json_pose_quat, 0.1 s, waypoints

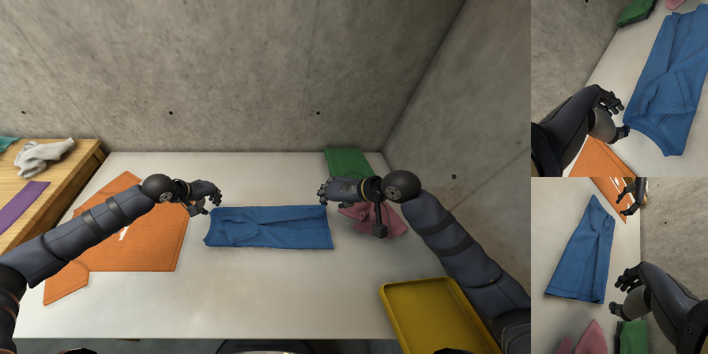R 490 -212 138, 32 -12 -94, 34 94 -1, 30, tips 15 24 124, 21 69 125, 4 69 125, -12 70 122, -28 71 109. L 514 185 83, 0 0 -100, -79 61 0, 30, tips 15 -24 124, 21 -70 125, 4 -69 126, -12 -70 122, -28 -72 109. Base. Head 0 49. Camera 128 0 675, 66 0 -75, 0 -100 0
{"right": {"position": [0.490, -0.212, 0.138], "rotation": [0.169, 0.171, 0.970, -0.033], "gripper": 0.030, "thumb": [0.015, 0.024, 0.124], "index": [0.021, 0.069, 0.125], "middle": [0.004, 0.069, 0.125], "ring": [-0.012, 0.070, 0.122], "little": [-0.028, 0.071, 0.109]}, "left": {"position": [0.514, 0.185, 0.083], "rotation": [0.002, 0.440, -0.898, 0.002], "gripper": 0.030, "thumb": [0.015, -0.024, 0.124], "index": [0.021, -0.070, 0.125], "middle": [0.004, -0.069, 0.126], "ring": [-0.012, -0.070, 0.122], "little": [-0.028, -0.072, 0.109]}, "base": [0.000, 0.000, 0.000], "head": [-0.001, 0.850]}

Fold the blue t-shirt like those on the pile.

{"right": {"rotation": [0.169, 0.170, 0.970, -0.032], "index": [0.021, 0.070, 0.126], "ring": [-0.013, 0.070, 0.122], "little": [-0.027, 0.071, 0.110]}, "left": {"position": [0.521, 0.189, 0.084], "rotation": [0.000, 0.459, -0.888, 0.001], "ring": [-0.012, -0.069, 0.122], "little": [-0.027, -0.072, 0.109]}, "base": [-0.001, 0.000, 0.000], "head": [0.003, 0.850]}
